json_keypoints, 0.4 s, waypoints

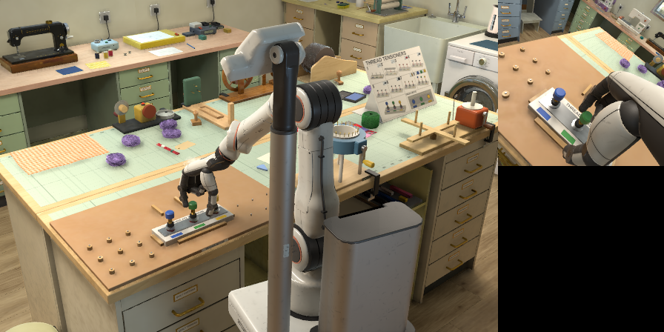R 526 142 109, -6 11 -99, 88 48 0, 47, tips 21 20 177, 23 114 179, 9 62 105, -14 57 94, -30 55 84. Base. Camera -973 646 1042, 81 -37 -45, -41 -91 0
{"arm": {"points": [533.4, 129.0, 227.7, 496.8, 125.5, 108.6, 555.6, 158.0, 108.6], "thumb": [21.2, 19.6, 176.9], "index": [23.3, 114.4, 178.7], "middle": [8.8, 61.7, 105.5], "ring": [-14.0, 56.7, 94.2], "little": [-30.4, 55.4, 84.4]}, "base": [0.0, 0.0, 0.000]}

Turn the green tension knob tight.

{"arm": {"points": [545.3, 101.2, 227.0, 508.3, 97.8, 107.8, 568.9, 130.6, 107.9], "thumb": [21.9, 20.2, 176.7], "index": [19.9, 115.9, 177.9], "middle": [8.8, 62.0, 105.6], "ring": [-14.1, 57.2, 93.8], "little": [-29.8, 55.0, 84.0]}, "base": [0.0, -0.2, -0.001]}
